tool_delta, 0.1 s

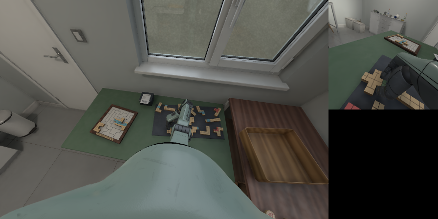R 64 902 431, 1 94 -34, -100 0 -3, 19, tips 20 30 149, 20 84 151, 8 52 90, -13 48 79. Base. Camera 941, 0 82 57, 100 0 0

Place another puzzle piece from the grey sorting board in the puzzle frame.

R497499509500500500499t500500500i500500500m500500500r500500500 B500500500
